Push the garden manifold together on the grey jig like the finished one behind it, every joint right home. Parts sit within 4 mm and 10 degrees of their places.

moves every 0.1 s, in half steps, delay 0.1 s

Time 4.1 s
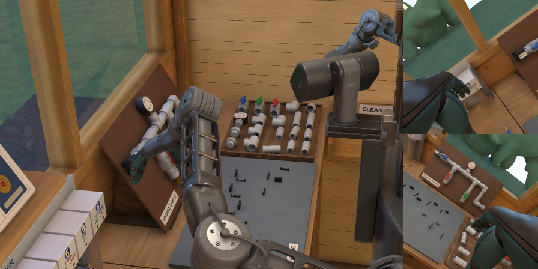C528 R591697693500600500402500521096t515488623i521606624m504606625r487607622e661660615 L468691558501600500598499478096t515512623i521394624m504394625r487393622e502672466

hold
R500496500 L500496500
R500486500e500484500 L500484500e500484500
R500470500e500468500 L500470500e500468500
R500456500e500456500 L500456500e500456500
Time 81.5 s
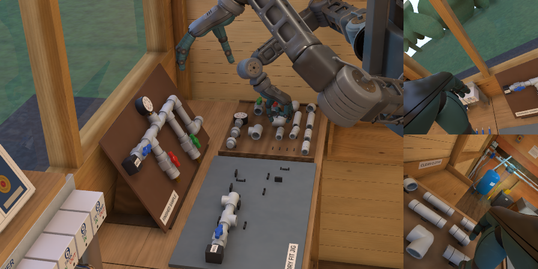C528 R556754746500600499598500479027t515518624i515575625m506544574r490540566e599667789 L497635597500600501599499512096t515512623i521394624m504394625r487393622e570635540

R500500500
hold
R500502500t500504500i500497500
R500510500i500496500m500500499
R500522500i500497500m500499500
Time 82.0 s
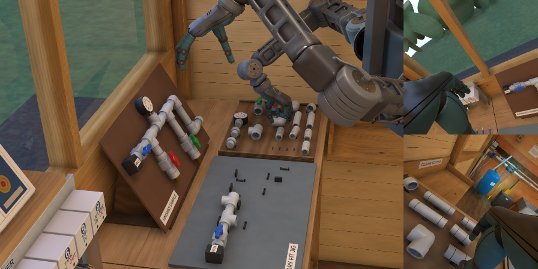C528 R556754747500600499598500479024t515520624i515574625m506544574r490540566e599667789 L497635597500600500599499512096t515512623i521394624m504394625r487393622e570635540

R500532498t500504499i500495499m500500499
R500536498500498500500t500499500i499500500m500500501
R500536500t500504500i500495499m500500499
R500532500t500499501i500502501m500500501
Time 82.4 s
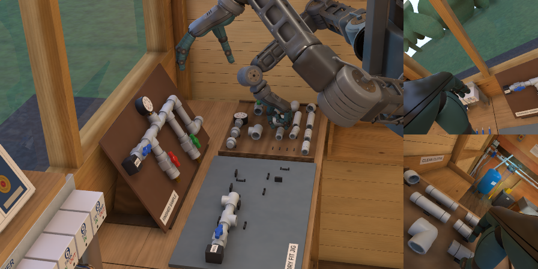C528 R556760746500600499598500479020t515522624i515571625m506543574r490540566e596669788 L497635597500600500599499512096t515512623i521394624m504394625r487393622e570635540

R500524500
R500516500
R500508500
hold
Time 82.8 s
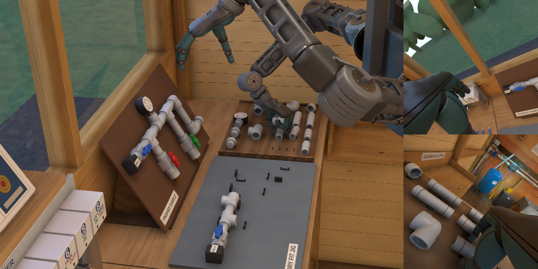C528 R556765746500600499598500479020t515522624i515572626m506543574r490540566e594671788 L497635597500600500599499512096t515512623i521394624m504394625r487393622e570635540

hold
Rt500505500i500493500
hold
Rt500505500i500493499
Rt500505500i500494499
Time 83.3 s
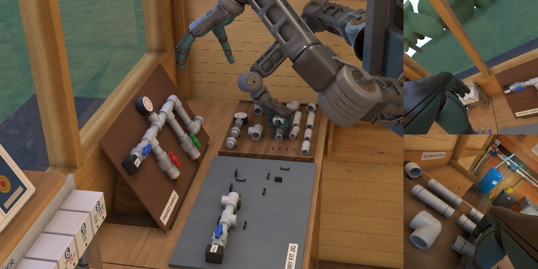C528 R556765746500600499598500479013t515527625i515566626m506543574r490540566e594671788 L497635597500600500599499512096t515512623i521394624m504394625r487393622e570635540

hold
Rt500503499i500496499
Rt500509497i501491497m500500498r500501498
Rt501515495i502485495m500500497r500500497
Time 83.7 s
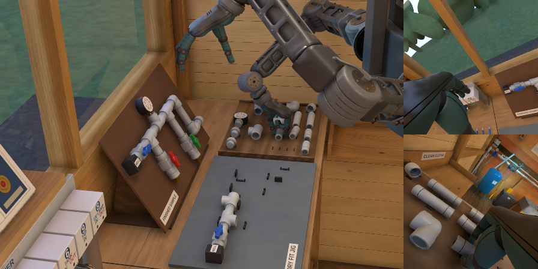C528 R556765746500600499598500479011t515528624i515564625m506543574r490540565e594671788 L497635597500600500599499512096t515512623i521394624m504394625r487393622e570635540

R500498500t501516495m500500497r500500497
R500484500i502485496m500500497r500500497
R500466500m500500497r500500497
R498446498m500500497r500500497
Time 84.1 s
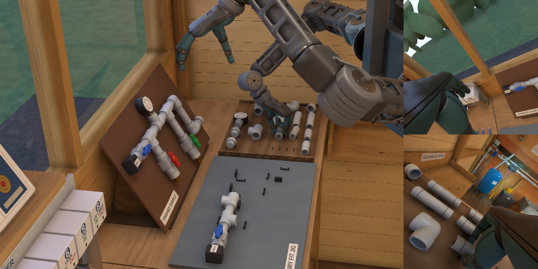C528 R556763746500600499598500479009t515529624i515563625m506543570r490540562e595670788 L497635597500600500599499512096t515512623i521394624m504394625r487393622e570635540

R495432490m500500497r500501497
R484428463
R474436433i503485495m500500497r500501498
R465458410e437508482
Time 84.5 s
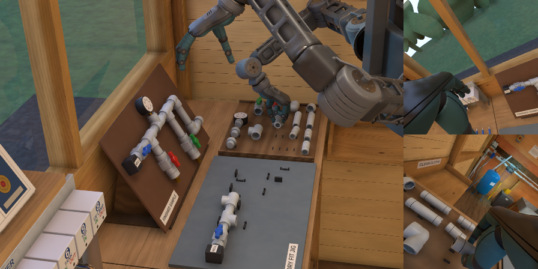C528 R554749741500600499598500479009t515529624i515563626m507544567r490541558e597668789 L497635597500600501599499512096t515512623i521394624m504394625r487393622e570635540

R460480400m500500497r500501498
R456494396
R458500394
R460502394m500501499r500501499
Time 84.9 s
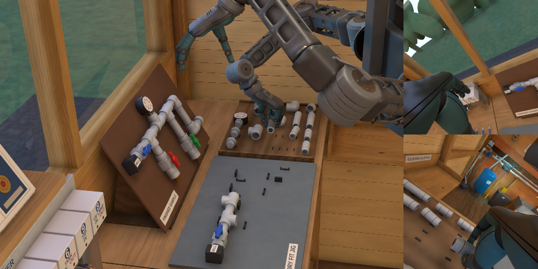C528 R545745718500600500598500480009t515529624i516563626m507544564r490542556e578672781 L497635597500600500599499512096t515512623i521394624m504394625r487393622e570635540

R458500394e414516441
R458500394
R456500394
R460500396
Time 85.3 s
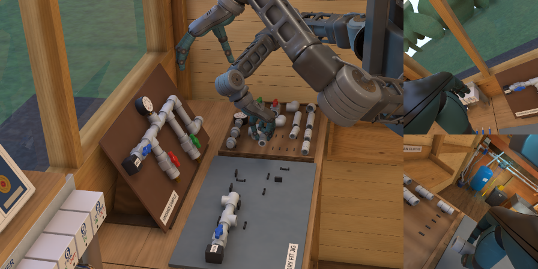C528 R537745699500600500598500479010t515529624i516563626m507545563r490543555e564674771 L497635597500600500599500512096t515512623i521394624m504394625r487393622e570635540

R460500396
R458500396500502500500e437512414
R458500394e443506411
R458504396e448508405
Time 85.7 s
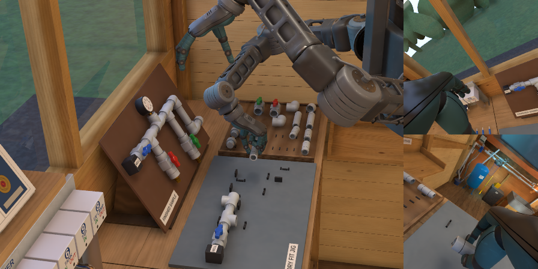C528 R529745677501600500598499479010t515529624i516563626m507545563r490543555e550678754 L497635597501600500599499512096t515512623i521394624m504394625r487393622e570635540

R460514400e458514404
R467530418t502515496
R476544439
R486546467
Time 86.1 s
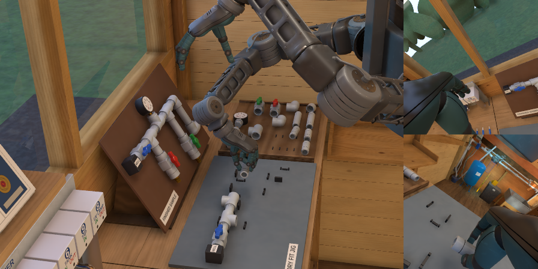C528 R521751657501600500598499479010t515529624i516563626m507545563r490543555e541683732 L497635597500600500599499512096t515512623i521394624m504394625r487393622e570635540

R493540484
R498522496
R502510500
hold
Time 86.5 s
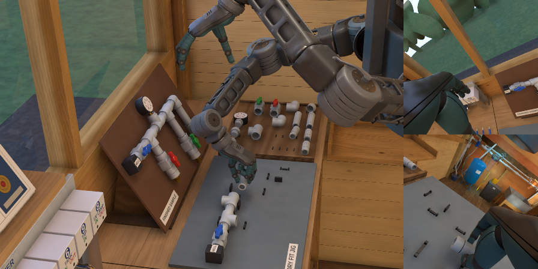C528 R520756655501600499598499479010t515529624i516563625m507545563r490543555e541685728 L497635597500600500599499512096t515512623i521394624m504394625r487393622e570635540

hold
R492504500
R486508499
R482512497
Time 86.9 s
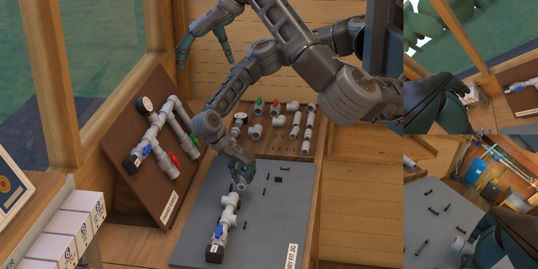C528 R519757655501600499598499479010t515529624i516563625m507545563r490543555e541686728 L497635597500600500599499512096t515512623i521394624m504394625r487393622e570635540

R480514497500502500500
R480516499
R482518499
R488520501t503515496
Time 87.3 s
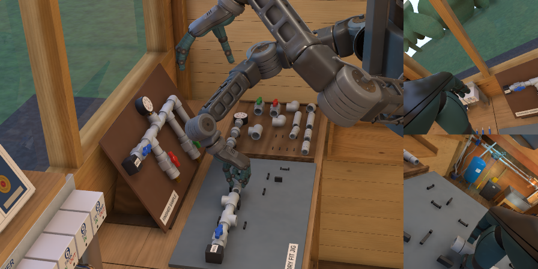C528 R515760654501600499597499478010t515529624i516563625m507545563r490543555e540687725 L497635597500600500599499512096t515512623i521394624m504394625r487393622e570635540

R494518498
R498514500
R498510500
Re498494498
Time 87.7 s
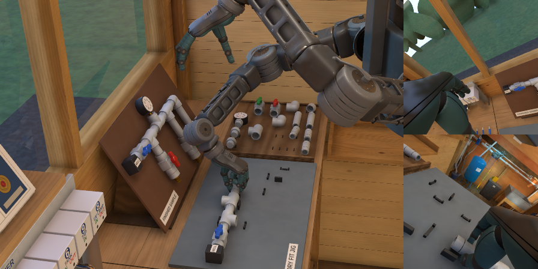C528 R514764654501600499597499478010t517529624i516563625m507545563r490543555e541689722 L497635597500600500599499512096t515512623i521394624m504394625r487393622e570635540

hold
hold
hold
hold
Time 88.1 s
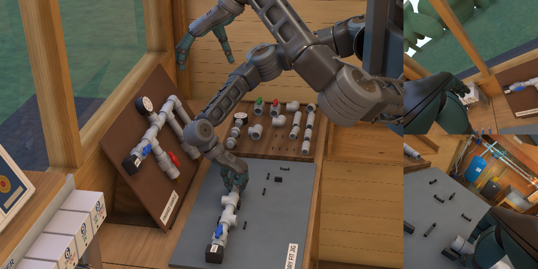C528 R514764654501600499597499478010t517529624i516563625m507545563r490543555e540688722 L497635597500600500599499512096t515512623i521394624m504394625r487393622e570635540

R500500496
R497498490
R497498488500498500500
R497498488
R497500490
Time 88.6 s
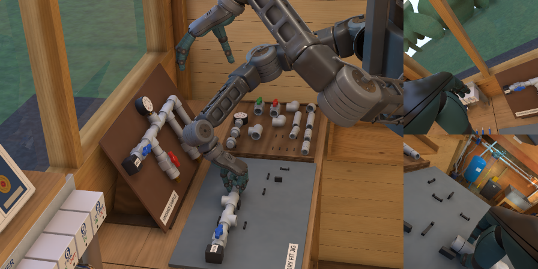C528 R514764653501600499598499479010t517529624i516563625m507545563r490543555e540688720 L497635597500600500599499512096t515512623i521394624m504394625r487393622e570635540

R497500488
R499500488
R499500488
R500500492
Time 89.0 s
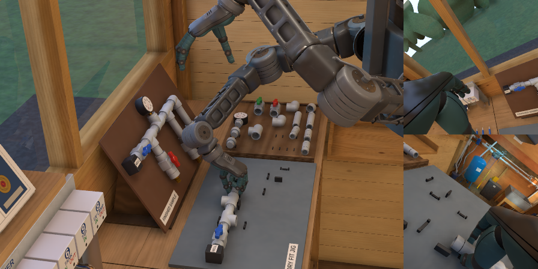C528 R513764650501600499598499479010t517529624i516563625m507545563r490543555e540688718 L497635597500600500599499512096t515512623i521394624m504394625r487393622e570635540

R500500492
hold
hold
hold
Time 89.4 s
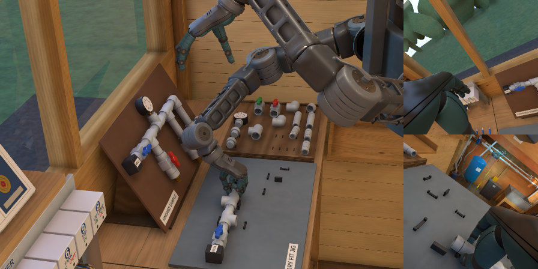C528 R513764649501600499598499479010t517529624i516563625m507545563r490543555e540689717 L497635597500600500599499512096t515512623i521394624m504394625r487393622e570635540

Rt500515496
hold
R498500498
hold
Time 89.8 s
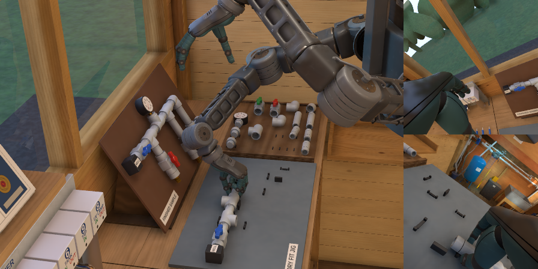C528 R513764649501600499598499479010t517529624i516563625m507545563r490543555e540689717 L497635597500600501599499512096t515512623i521394624m504394625r487393622e570635540

hold
R500498498t500514496i501487495
Rt500506498i500494498
Rt500499500i500501500
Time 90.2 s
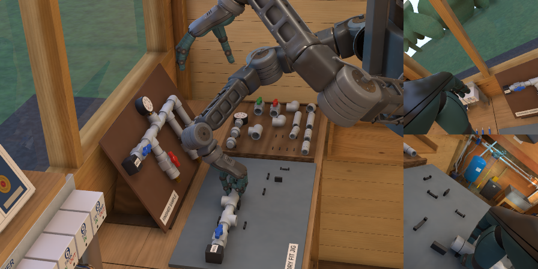C528 R513764649501600499598499479010t517529624i516563625m507545563r490543555e540689716 L497635597500600501599499512096t515512623i521394624m504394625r487393622e570635540

Rt500497500i500503500
Rt500496500i501504500
Rt499489500i500512500m500499504r500498503
Rt499491500m500499507r500499505
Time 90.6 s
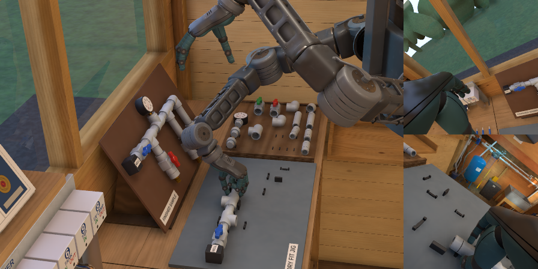C528 R513763649501600499598499479016t516524624i516567625m507545563r490543555e540689716 L497635597500600500599499512096t515512623i521394624m504394625r487393622e570635540

Rt499495500i499507500m500499507r500499505
Rm500500506r500499506
Rm500500504r500499505
Rr500499504
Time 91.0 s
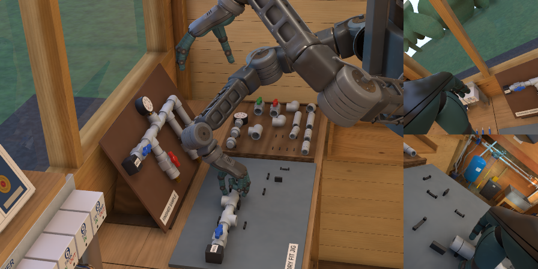C528 R513764649501600499598499479027t515517624i515576625m507543573r490541564e540689716 L497635597500600500599499512096t515512623i521394624m504394625r487393622e570635540

Rm500500502
R500498500
R500488500r500500501
R500474500
R500456502
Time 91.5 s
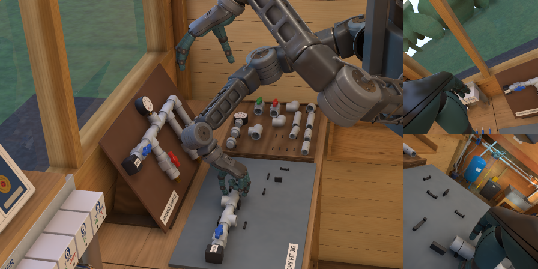C528 R513762649501600499598499478027t515517624i515576625m507543574r490540566e539688717 L497635597500600500599499512096t515512623i521394624m504394625r487393622e570635540

R502440506
R506434530e497464546
R514436559e504462574
R519456587e518472595
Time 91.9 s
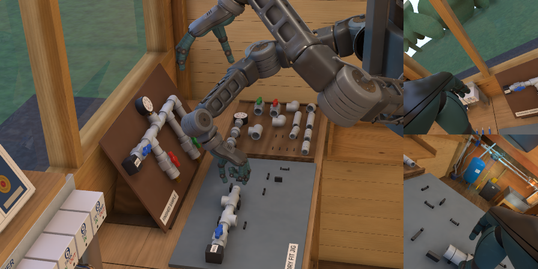C528 R514752651500600499598499479027t515517624i515576625m507543574r490540566e539683722 L497635597500600500599500512096t515512623i521394624m504394625r487393622e570635540

R524478599e526484597
R524494603e534490594
R524498605e539490590
R524500605e543492584
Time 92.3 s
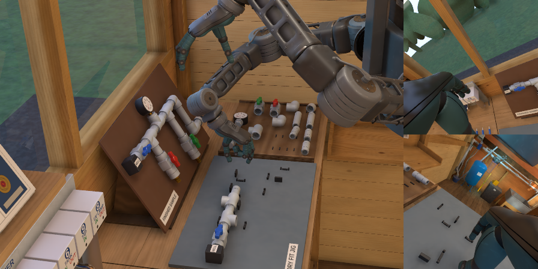C528 R518745670500600499598500479027t515517624i515576625m507543574r490540566e544679742 L497635597500600501599499512096t515512623i521394624m504394625r487393622e570635540

R526502605500500500500e547486581
R526502603
R524500605
R524500605
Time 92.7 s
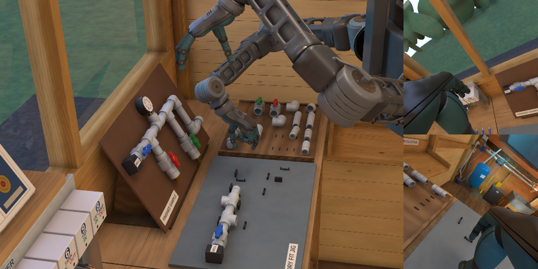C528 R523745695500600499598500478027t515517624i515576625m507543574r490540566e556676763 L497635597500600501599499512096t515512623i521394624m504394625r487393622e570635540

R524500605
R524500603
R524500603
R524502605e559482545
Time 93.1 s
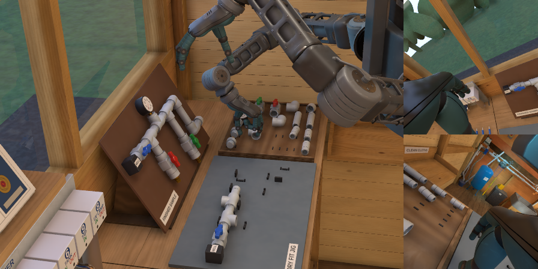C528 R528745714500600499598500478027t515517624i515576625m507543574r490540566e566674772 L497635597500600501599499512096t515512623i521394624m504394625r487393622e570635540

R524506605e559480541
R522514593
R519522577
R511528551
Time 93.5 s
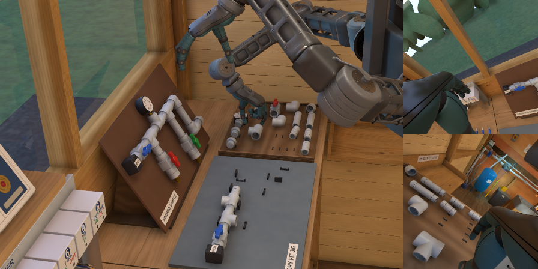C528 R533747736500600499598500478027t515517624i515576625m507543574r490540566e580671782 L497635597500600501599499512096t515512623i521394624m504394625r487393622e570635540

R506532530
R503524512
hold
R500502500
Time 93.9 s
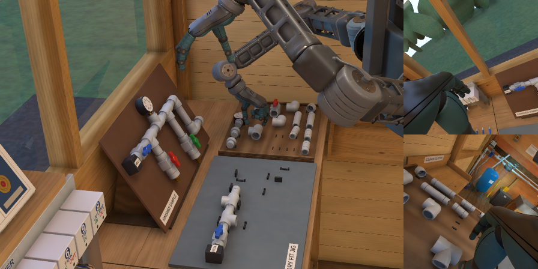C528 R534753742500600499598500478027t515517624i515576625m507543574r490540566e581672782 L497635597500600500599499512096t515512623i521394624m504394625r487393622e570635540

hold
hold
R500508500
R498518500
R498530500
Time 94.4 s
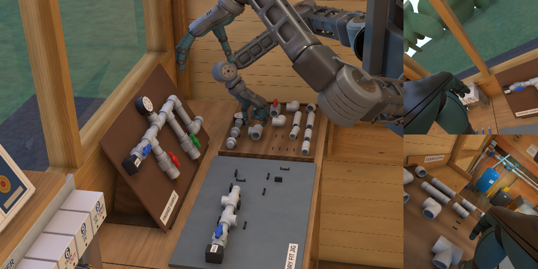C528 R534754742500600499598500478027t515517624i515576625m507543574r490540566e581672782 L497635597500600500599499512096t515512623i521394624m504394625r487393622e570635540

R498536500
R500536500
R500534500
R500526500
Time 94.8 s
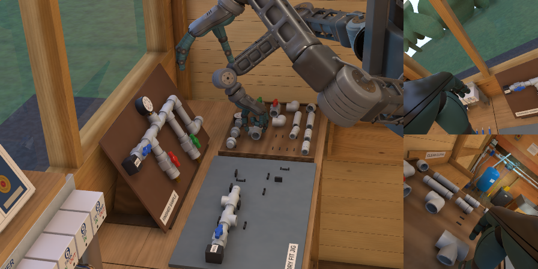C528 R534760742500600499598500478027t515517624i515576625m507543574r490540566e579674781 L497635597500600500599499512096t515512623i521394624m504394625r487393622e570635540

R502518500
R500510500
hold
hold
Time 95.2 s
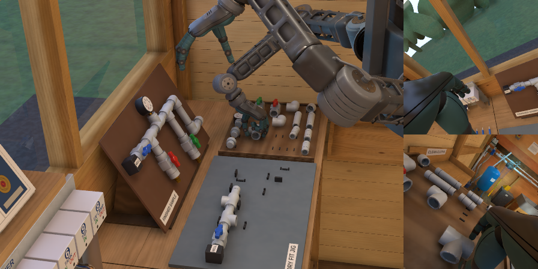C528 R534764742500600499598500478027t515517624i515576625m507543574r490540566e578676780 L497635597500600500599499512096t515512623i521394624m504394625r487393622e570635540

hold
Rt500508500i500492500
Rt500503500i500497500
Rt500501500
Rt500504500i500495500
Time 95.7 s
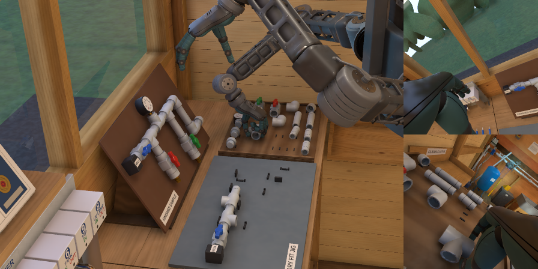C528 R534764742500600499598500478021t515522624i515572625m507543574r490540566e578676780 L497635597500600500599499512096t515512623i521394624m504394625r487393622e570635540

Rt500504500i500495500
Rt500504500i500495500
Rt500503499i500496499
Rt500509498i501491498m500500498r500500498
Rt501515496i502485496m500500497r500500497
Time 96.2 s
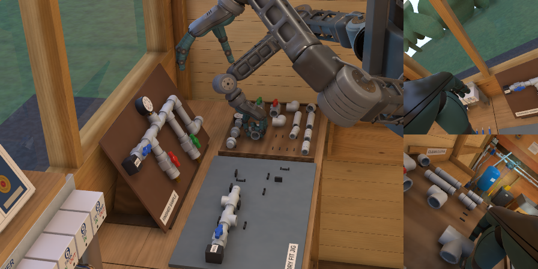C528 R534764742500600499598500478018t515523624i515569626m507543574r490540566e578676780 L497635597500600500599499512096t515512623i521394624m504394625r487393622e570635540

Rt501516496i502485496m500500497r500500497
R500496500t501516496i502484495m500500497r500500497
R500480500i502484496m500500497r500500497
R500464500500504500500m500500497r500500497
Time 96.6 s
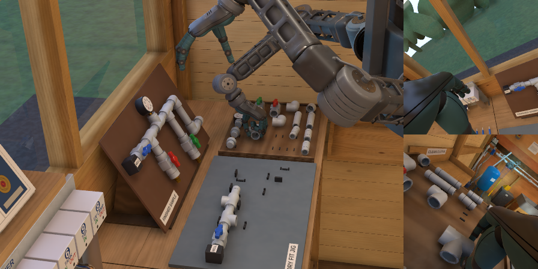C528 R534764742500600499598500478016t515524624i515568625m507543570r490541562e578675781 L497635597500600500599499512096t515512623i521394624m504394625r487393622e570635540

R500452498500516500500m500500497r500500497
R500448494500530500500
R497448486500548500500m500500497r500501497
R492452472500560500500
